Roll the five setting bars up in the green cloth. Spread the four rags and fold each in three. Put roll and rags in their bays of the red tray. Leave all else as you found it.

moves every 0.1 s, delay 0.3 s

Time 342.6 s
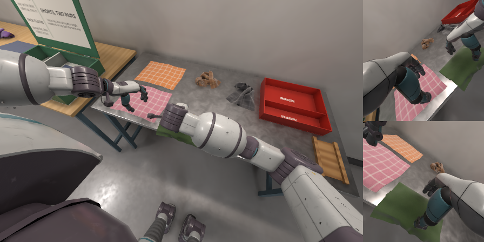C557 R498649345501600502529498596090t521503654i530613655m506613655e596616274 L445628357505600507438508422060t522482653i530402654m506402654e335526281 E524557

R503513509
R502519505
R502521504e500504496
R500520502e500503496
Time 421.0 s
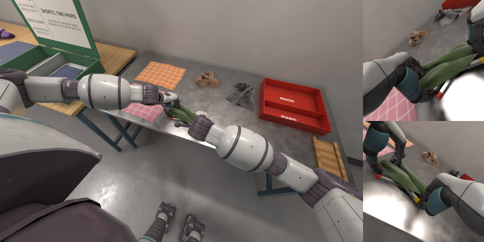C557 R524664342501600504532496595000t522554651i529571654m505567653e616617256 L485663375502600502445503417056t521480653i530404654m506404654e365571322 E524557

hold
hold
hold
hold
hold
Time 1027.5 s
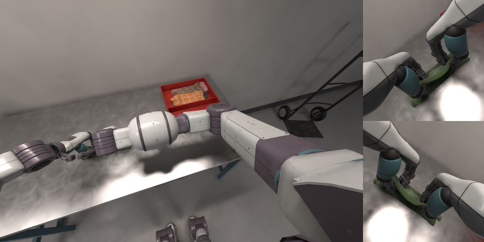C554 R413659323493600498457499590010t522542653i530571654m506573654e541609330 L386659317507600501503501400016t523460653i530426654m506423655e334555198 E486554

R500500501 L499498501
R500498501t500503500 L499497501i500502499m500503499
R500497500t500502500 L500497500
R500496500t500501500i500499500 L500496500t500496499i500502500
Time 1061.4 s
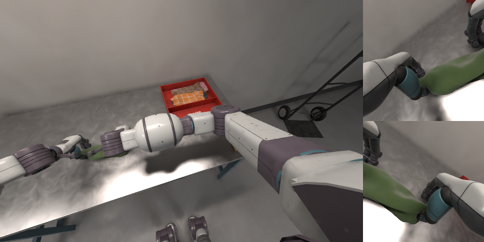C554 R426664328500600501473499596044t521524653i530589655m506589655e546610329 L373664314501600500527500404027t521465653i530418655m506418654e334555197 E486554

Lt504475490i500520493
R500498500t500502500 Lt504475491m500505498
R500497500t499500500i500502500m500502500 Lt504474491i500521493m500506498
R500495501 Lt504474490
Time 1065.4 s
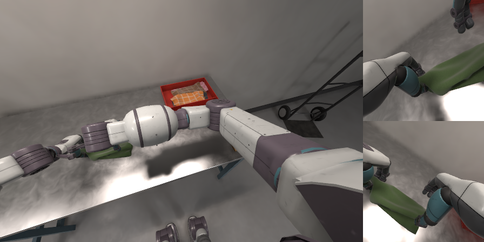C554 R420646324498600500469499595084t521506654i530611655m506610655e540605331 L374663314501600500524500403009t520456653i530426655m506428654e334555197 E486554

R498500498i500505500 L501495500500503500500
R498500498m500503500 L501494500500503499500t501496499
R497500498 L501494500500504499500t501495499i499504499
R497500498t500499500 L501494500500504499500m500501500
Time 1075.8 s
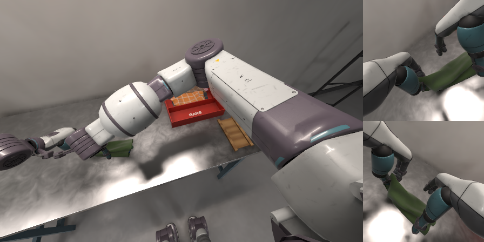C554 R411646318493600499470499595114t521491653i530625655m506625655e520559345 L377647314505600500501500400000t515450652i528434654m505430655e334548190 E486554

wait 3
R501500500t500503500i500496500m500497500 L500501500
R502501500501501500500t500507500i500493500m500493500 L499502500500499500500
R502502500501502500500t500510500i500490500m500490500 L499503500
R502502499501502500500t500510500i500490500m500489500 L499504499
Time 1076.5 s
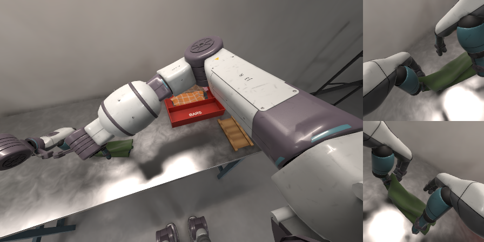C554 R411646318493600499470499595114t521491653i530625655m506625655e520557345 L377647314505600500501500400000t515450652i528434654m505430655e334548190 E486554

R502502500502502499500t500510500i500490500m500489500 L498505499
R503502500502503499500t500511500i500490500m500489500 L497506499500499500500
R503503500502503499500t500511500i500489500m500489500 L497506500i501520491
R503503499503503499500t500510500i500489500m500489500 L498506500500499501500
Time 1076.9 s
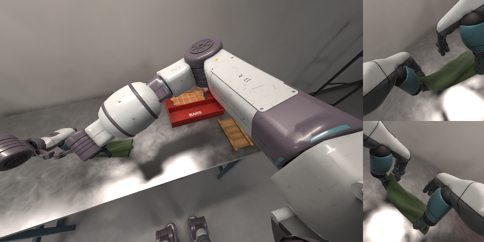C554 R412647318493600500472498596094t522501653i530614655m506616655e520558345 L377648314505600500502500400000t515450652i528434654m505430655e334548190 E486554

R503503500503503499500t500509500i500489500m500489500 L498507499500499501500
R503503500503503499500t500509500i500496500m500495500 L498508499i494515492
R503504500503504499500t500498500m500499500 L498508499500499500500i492513493
R503504499502504499500t500506499i500494499m500497499 L498507499
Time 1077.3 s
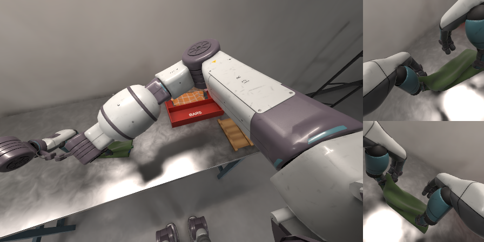C554 R413648319495600504476495597068t522513654i530601655m506602655e518559344 L376651314505600500503500400000t517449652i535437653m505430655e334549191 E486554

R503504500502503499500t500499500i500498500m500498500 L497507500500499500500i496517493
R503504500502503499500t500504500 L497506500500499501500i500518492
R503504500502503499500t500509499i500495499m500496499 L498506500500499501500t512472488
R503504500502503499500t500502500i500501500m500499500e499511497 L498505500
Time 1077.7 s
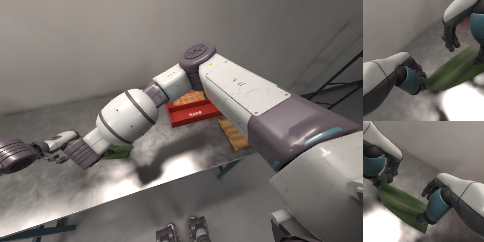C554 R414649319496600508481492598058t521518653i530595655m506596655e516561343 L375654314504600500504500400000t513448651i529436653m505429655e334550192 E486554

R502504500502502500500i500501500e502516497 L498505500500499500500
R502505500502502500500e503516497 L499504499m501513494
R501505500m500501500e501511498 L500503499
R501505500
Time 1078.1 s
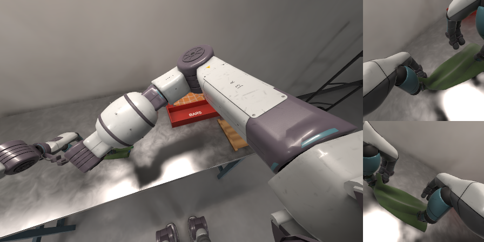C554 R416651319498599511485489598045t522526653i530590654m506592654e515563343 L374657314504600500506500400000t514448651i532437653m505429655e334550192 E486554

R500506500 L499503500
R500505501
R500506501
R500507501
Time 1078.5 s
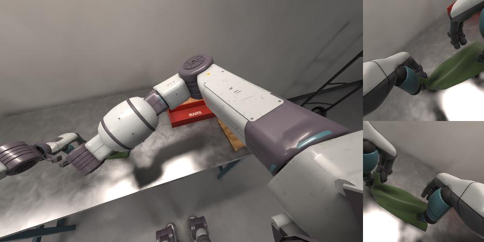C554 R416652319498599512487488598051t521522653i530594655m506594654e515568342 L373658314504600500506500400000t514448651i532437653m505429655e334551192 E486554

R499508500 L500501499
R499508501
R500507501
R500506501
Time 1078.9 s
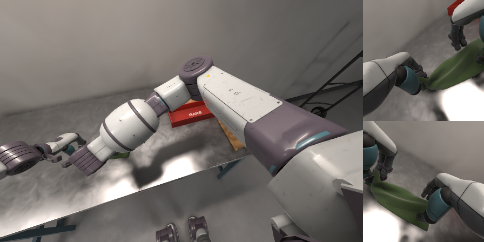C554 R416655319498599512487488598051t521522653i530594655m506594654e516570341 L373658314504600500506500400000t514448651i532437653m505429655e334551193 E486554

R500505501
R499504501
hold
hold
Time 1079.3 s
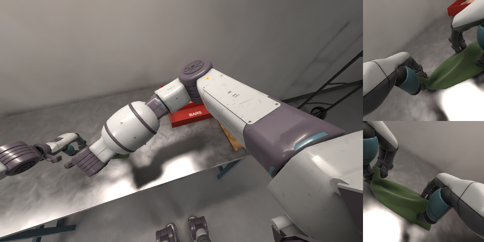C554 R416658319498599512487488598051t521522653i530594655m506594654e515572341 L373658314504600500506500400000t514448651i532437653m505429655e334551192 E486554

hold
R500501500
hold
hold
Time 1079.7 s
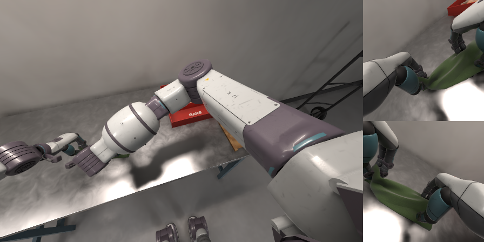C554 R416659320498599512487488598051t521522653i530594655m506594654e515572341 L373658314504600500506500400000t514448651i532437653m505429655e334551192 E486554

hold
hold
hold
Rt500499500
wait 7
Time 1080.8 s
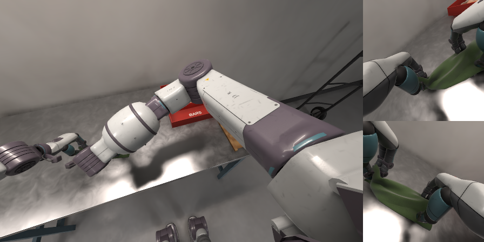C554 R416659320498599512487488598051t521522653i530594655m506594654e516572341 L373658314504600500506500400000t514448651i532437653m505429655e334551192 E486554

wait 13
Rt501499500
hold
hold
hold
Rt500499500
hold
R500501500
R500502500
R500503500
hold
R500503500
R500504500t500499501e501508498
Re501509498
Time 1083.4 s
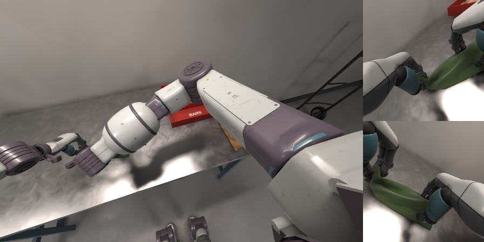C554 R416659320498599512487488598051t522522653i530594655m506594654e516573341 L373658314504600500506500400000t514448651i532437653m505429655e334551192 E486554

hold
hold
Rt500496500
hold
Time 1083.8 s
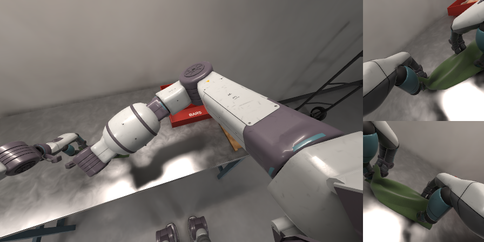C554 R416659319498599512487488598049t521524653i530594655m506594654e516574340 L373658314504600500506500400000t514448651i532437653m505429655e334551192 E486554

hold
hold
Rt500496501
hold
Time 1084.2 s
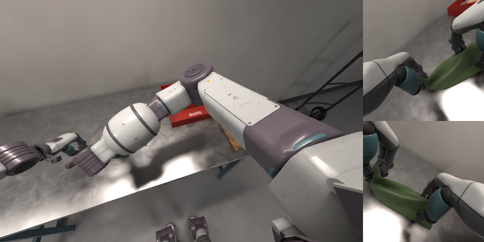C554 R416659319498599512487488598050t521524653i530594655m506594654e516574340 L373658314504600500506500400000t514448651i532437653m505429655e334551192 E486554

Rt500495501
R500504500501500499500
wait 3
Rt501494500
hold
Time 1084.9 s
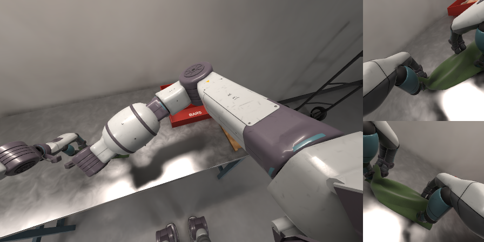C554 R416659319498599512487488598050t521523653i530594655m506594654e516574340 L373658314504600500506500400000t514448651i532437653m505429655e334551192 E486554

hold
hold
hold
hold
R501504501
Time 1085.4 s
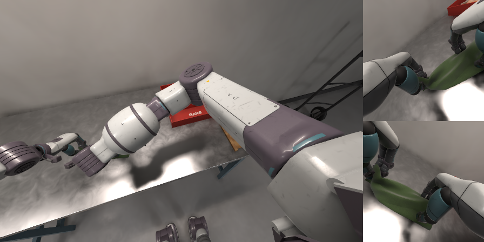C554 R416659319498599512487488598052t522522653i530594655m506594654e516574340 L373658314504600500506500400000t514448651i532437653m505429655e334551192 E486554

Rt500502500i500499500
Rt500508499i500496499m500498499
Rt500514498i500493499m500496499
Rt500515498i500492499m500495499
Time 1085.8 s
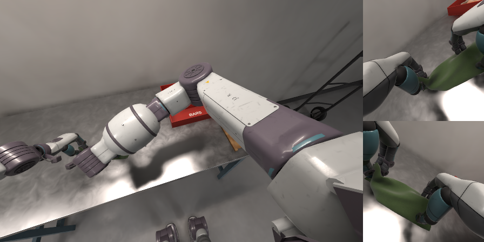C554 R416660319499599512487488598056t522518653i530594655m506594654e516575340 L373658313504600500506500400000t514448651i532437653m505429655e334551192 E486554

Rt500509499
Rt500502500m500497500
hold
Rt500498501i500500501
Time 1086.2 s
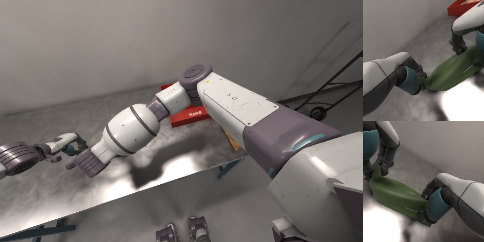C554 R416660319498599512487487598043t522527652i530589654m506592654e516575340 L373657314504600500506500400000t514448651i532437653m505429655e334551192 E486554

Rt500497501m500499501
hold
Rm500499501
Rm500498500
hold
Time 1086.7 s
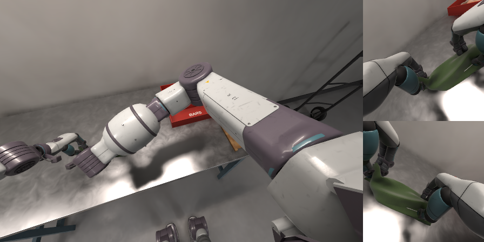C554 R416660319498599512487487598036t522530653i530585654m506588654e516575340 L373658314504600500506500400000t514448651i532437653m505429655e334551192 E486554

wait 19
R500500501499500500500t499500500
R500500501497500500500t499499500i500501500m500501500
R500500502496500500500t500496500i500505500m500505500
R500500502496500500500t500499500i500503500m500503500
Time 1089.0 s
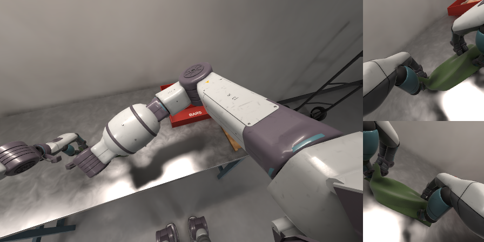C554 R416660319499599512487487598036t522529653i530585654m506586654e516575340 L373658314504600500506500400000t514448651i532437653m505429655e334551192 E486554

R499500502t500497500i500505500m500504500
R499500502498500499500t500501500i500501500m500500501
R499500502m500499500
R499499503499500500500i500498500
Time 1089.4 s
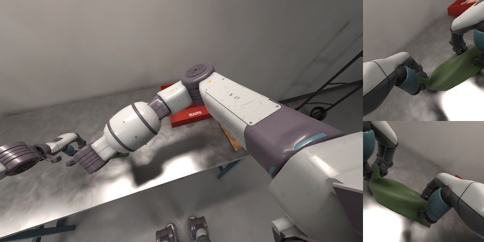C554 R416660320499600508487492599042t521526653i530588655m506589654e518575341 L373658313504600500506500400000t514448651i532437653m505429655e334551192 E486554

R500499503499500500500t500504500i500497500m500498499
R500499503499500500500t501514498i500491499m500495499
R500500502498500500500t502525494i500485496m500492497
R499500502t503529491i500481495m500489497
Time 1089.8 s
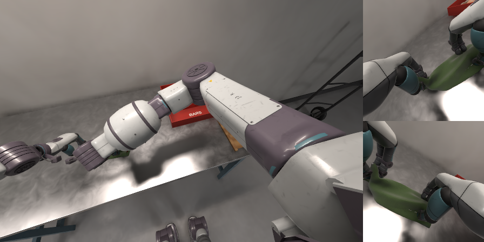C554 R416660320499600506486494599042t521527653i530589655m506589655e519575341 L373658314504600500506500400000t514448651i532437653m505429655e334551192 E486554

Rt501518495i500488497
Rt500508498i500492498m500496500
Rt499495503i500500501m500500502
Rt499493503i500501501
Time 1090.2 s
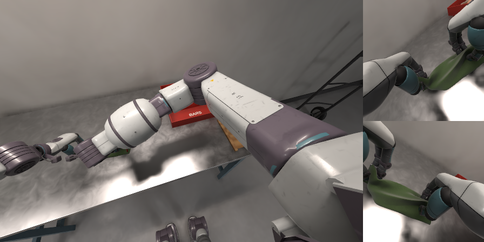C554 R416660321499600504487496599017t523543650i530580653m506581652e519575341 L373658313504600500506500400000t514448651i532437653m505429655e334551192 E486554

Rt499492503i500502501
Rt499494502i500502501m500499501
Rt500496502
Rt500497501i500501501
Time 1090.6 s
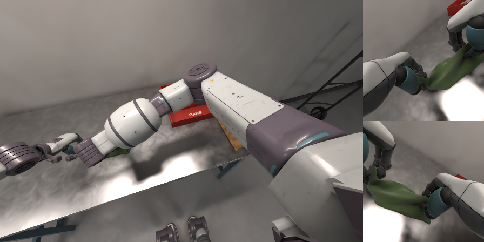C554 R416660321499600503487496599009t522547650i530575652m506578653e520574341 L373658313504600500506500400000t514448651i532437653m505429655e334551192 E486554

hold
hold
Rt500499500
Ri500501500
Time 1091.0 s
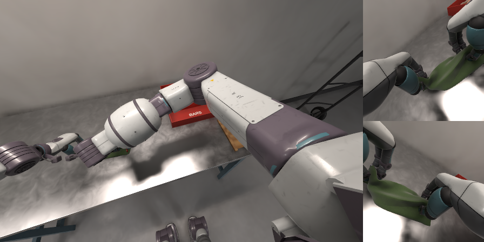C554 R416660321499600504487496599016t522541652i530577653m506577654e520574341 L373658313504600500506500400000t514448651i532437653m505429655e334551192 E486554

hold
Rt500499500
hold
hold
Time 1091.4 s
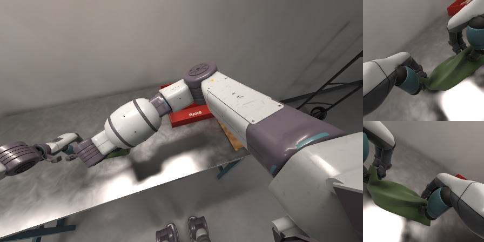C554 R416660321499600504487496599017t522540652i530578654m506577654e519574341 L373658313504600500506500400000t514448651i532437653m505429655e334551192 E486554

hold
hold
Rt500499501
hold
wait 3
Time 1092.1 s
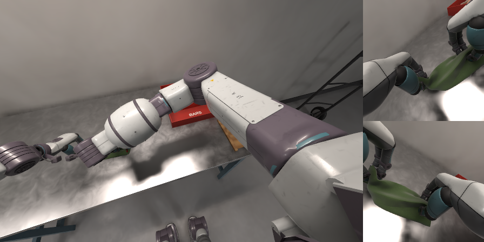C554 R416660321499600504487496599019t521538652i530578654m506577654e519574341 L373658313504600500506500400000t514448651i532437653m505429655e334551192 E486554

hold
hold
hold
hold
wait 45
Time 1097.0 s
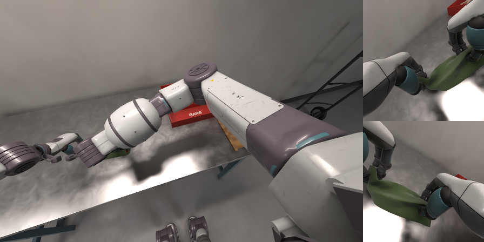C554 R416660321499600504487496599020t521538653i530578654m506577654e519574341 L373658313504600500506500400000t514448651i532437653m505429655e334551192 E486554

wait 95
R500499500
R500498499
R500498499
R500498499
Rt500498500i500503501m500503501
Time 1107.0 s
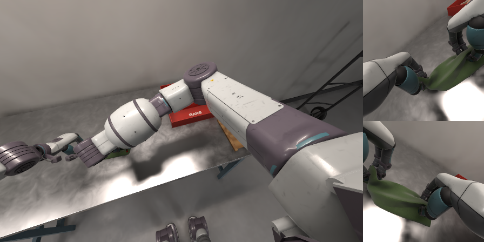C554 R416659321499600504487496599020t521538653i530578654m506577654e520574341 L373658313504600500506500400000t514448651i532437653m505429655e334551192 E486554

R501499499499500500500t500494500i500507501m500507501
R501500499t500491500i500509500m500510500
R500500499498500500500i500507500
R500500499498500499500
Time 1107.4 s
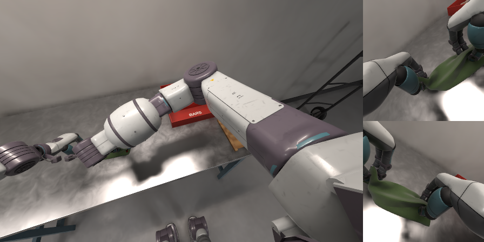C554 R416659321499600504486496599020t521537653i530579654m506578654e520574341 L373658313504600500506500400000t514448651i532437653m505429655e334551192 E486554

R500500499498500499500
R500501498498500500500
R500501499498500500500
hold
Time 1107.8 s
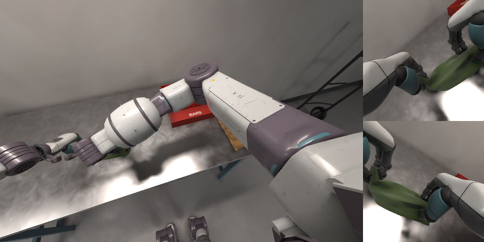C554 R416658320500600501486499599038t521529653i530587655m506587654e520574341 L373658313504600500506500400000t514448651i532437653m505429655e334551192 E486554

R500500500499500500500
R500501499500500500500
R500501499501500500500e497497499
R500502499503500500500
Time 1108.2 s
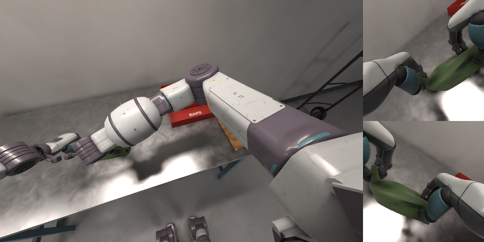C554 R416659320500600499486501599039t521529653i530588655m506588654e521575341 L373658313504600500506500400000t514448651i532437653m505429655e334551192 E486554

R500503499504500501500
R500505498504500501500
R499503499504500501500
R500503499504500500500
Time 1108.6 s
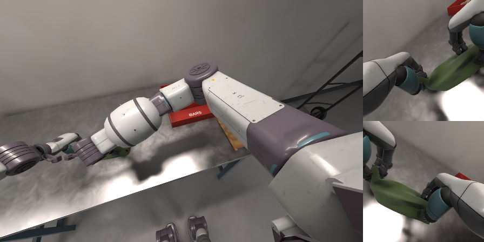C554 R416659320500600500486500599039t521529653i530588655m506588654e520574341 L373658314504600500506500400000t514448651i532437653m505429655e334551193 E486554

R500503499503500500500
hold
hold
hold
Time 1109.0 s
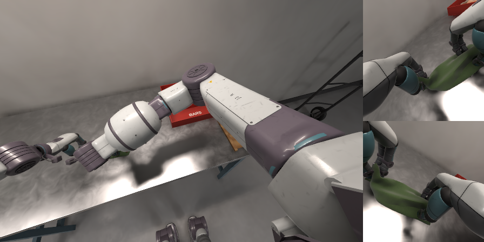C554 R416661319499600506486494599039t521529653i530588655m506588654e518575341 L373658314504600500506500400000t514448651i532437653m505429655e334551193 E486554

hold
hold
Rt501500500
hold
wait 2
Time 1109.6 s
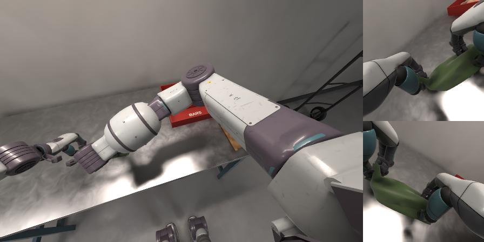C554 R416661319499600507486493599039t521528653i530588655m506588654e518576340 L373658314504600500506500400000t514448651i532437653m505429655e334551193 E486554

hold
hold
hold
hold
hold
hold
Rt500501500
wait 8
Rt500502499
hold
hold
hold
hold
hold
Rt500500501
hold
hold
hold
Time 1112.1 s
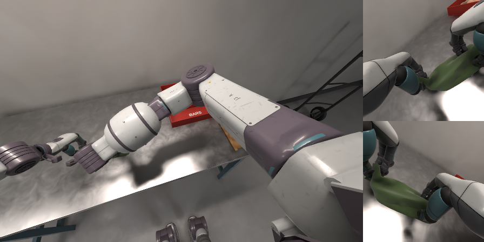C554 R416661319499600507486493599038t521529653i530588655m506588654e518576340 L373658314504600500506500400000t514448651i532437653m505429655e334551193 E486554

Re495492501
Re489478503
Re483467504
Re481463502
Re479463500
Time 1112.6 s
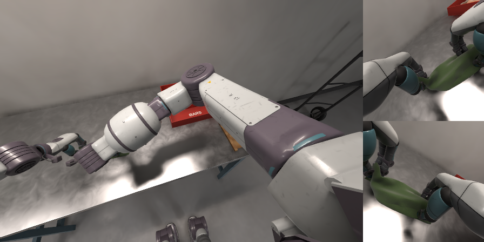C554 R416661319499600507486493599039t521528654i530588655m506588654e517575341 L373658314504600500506500400000t514448651i532437653m505429655e334551193 E486554

Re479462498
R500501499t500500499e478464496
Re478463494
Re477464491
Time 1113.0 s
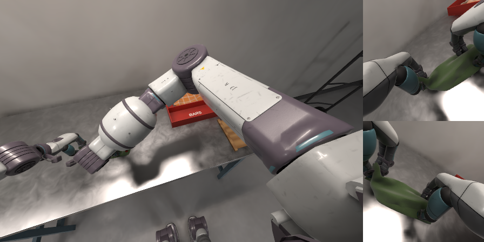C554 R416661320499600508487492599039t521528654i530588655m506588654e510560341 L373658314504600500506500400000t514448651i532437653m505429655e334551192 E486554

Re476464489
Re481473491
R500501500
Rt500500501
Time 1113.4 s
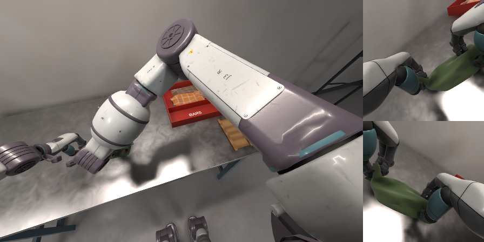C554 R416661319498600508487492599039t521528653i530588655m506588654e501545339 L373658314504600500506500400000t514448651i532437653m505429655e334551192 E486555

hold
hold
hold
Rm500501501 L500501500
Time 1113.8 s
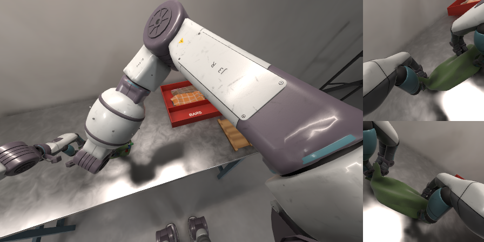C554 R416660319499600508487492599039t521528653i530588655m506588654e496538337 L373658313504600500506500400000t514448651i532437653m505429655e334551192 E486554

hold
hold
hold
hold
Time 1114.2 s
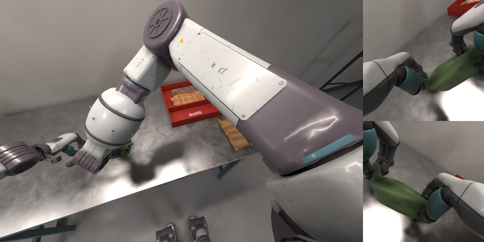C554 R416660319499600508487492599040t521528654i530588655m506588654e496538337 L373658313504600500506500400000t514448651i532437653m505429655e334551192 E486554

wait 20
R500502501m501501500e503504501
R500503501e506510503
R500504500e508514504
R500504500e507515504
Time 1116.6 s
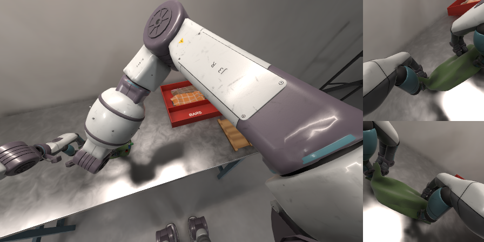C554 R416660319499600508487492599040t521528654i530588655m506588655e496538337 L373658313504600500506500400000t514448651i532437653m505429655e334551192 E486554

Rt500501499e505510502
Rm499500500
Rm499500501
hold
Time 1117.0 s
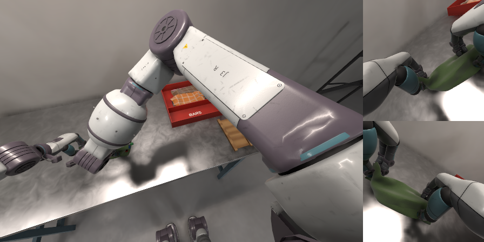C554 R416661319499600508487492599040t521528654i530588655m507588654e498542338 L373658314504600500506500400000t514448651i532437653m505429655e334551193 E486554

hold
R500504501
hold
Rm500500501
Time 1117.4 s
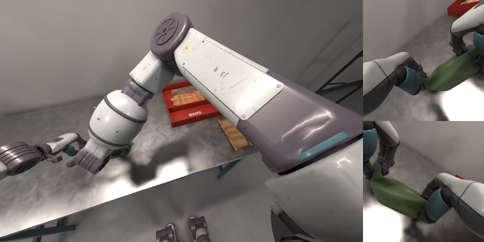C554 R416661320499600508487492599039t521528653i530588655m506588654e499543338 L373658314504600500506500400000t514448651i532437653m505429655e334551193 E486554

hold
Rt500501501
hold
hold
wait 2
